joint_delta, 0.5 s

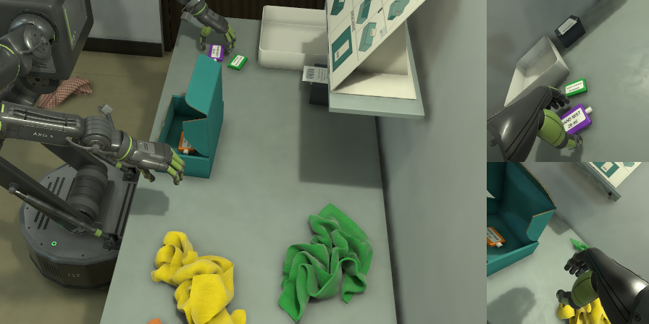R joints 31 109 -47 119 100 -22 -2, 403 -420 960, 16 5 -99, 95 26 17, 42, tips 15 18 124, 21 75 125, 4 75 125, -12 76 122, -28 77 109. L joints 79 68 -102 119 39 -55 70, 457 277 833, -1 0 -100, -100 1 1, 71, tips 15 -5 125, 21 -90 126, 4 -91 126, -13 -93 121, -27 -94 107. Torso joints 393. Base. Camera 624 -1335 2028, -2 68 -74, 100 8 4

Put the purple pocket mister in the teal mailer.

R500500501500499499501499t500500500i500500500m500500500r500500500l501500500 L473492496485468517519504t500502500i500499500m500499500r500500500l499500500 B500500500
